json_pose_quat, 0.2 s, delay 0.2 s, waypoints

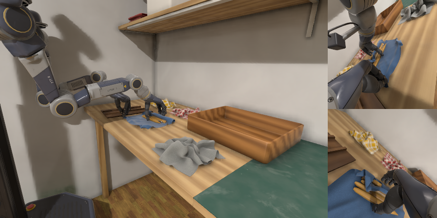R 598 -60 781, 9 3 -100, 96 26 10, 72, tips 15 3 124, 21 90 125, 4 90 125, -13 91 122, -28 93 108. L 451 17 785, 5 -2 -100, -88 47 -5, 0, tips 13 -48 122, 22 -48 125, 3 -46 125, -13 -47 122, -28 -49 109. Base. Camera 226 -893 1070, 44 86 -27, 89 -46 1
{"right": {"position": [0.598, -0.060, 0.781], "rotation": [0.029, 0.605, 0.795, 0.040], "gripper": 0.072, "thumb": [0.015, 0.003, 0.124], "index": [0.021, 0.090, 0.125], "middle": [0.004, 0.090, 0.125], "ring": [-0.013, 0.091, 0.122], "little": [-0.028, 0.093, 0.108]}, "left": {"position": [0.451, 0.017, 0.785], "rotation": [0.015, -0.516, 0.856, -0.023], "gripper": 0.000, "thumb": [0.013, -0.048, 0.122], "index": [0.022, -0.048, 0.125], "middle": [0.003, -0.046, 0.125], "ring": [-0.013, -0.047, 0.122], "little": [-0.028, -0.049, 0.109]}, "base": [0.000, 0.000, 0.000]}

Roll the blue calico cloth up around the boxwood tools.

{"right": {"position": [0.600, -0.059, 0.776], "rotation": [-0.002, 0.606, 0.796, -0.003], "gripper": 0.073, "thumb": [0.015, 0.005, 0.124], "middle": [0.004, 0.091, 0.125], "ring": [-0.013, 0.087, 0.122], "little": [-0.027, 0.089, 0.109]}, "left": {"position": [0.450, 0.017, 0.786], "rotation": [0.017, -0.517, 0.856, -0.030], "thumb": [0.018, -0.070, 0.111], "index": [0.019, -0.033, 0.118], "middle": [0.005, -0.039, 0.121], "ring": [-0.013, -0.048, 0.122]}}
